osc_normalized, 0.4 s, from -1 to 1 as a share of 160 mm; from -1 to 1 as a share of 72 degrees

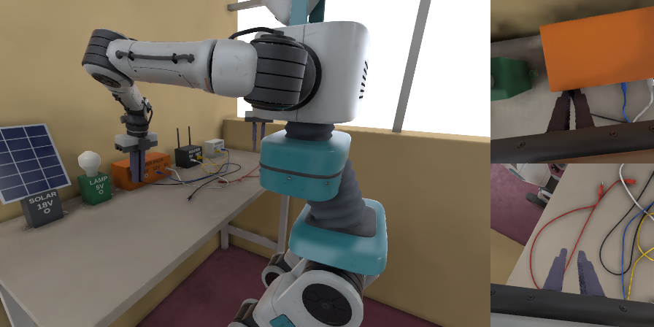R 343 -334 104, -6 16 -98, 94 35 0, 21. L 608 107 48, 18 1 -98, -1 -100 -1, 9. Base. Camera -94 585 352, 46 -84 -30, -87 -48 2

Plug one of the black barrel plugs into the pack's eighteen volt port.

[0.000, 0.000, 0.000, 0.000, 0.000, 0.000, 0.66, -0.018, 0.003, 0.000, 0.001, 0.005, 0.000, 0.66, 0.000, 0.000, 0.000]
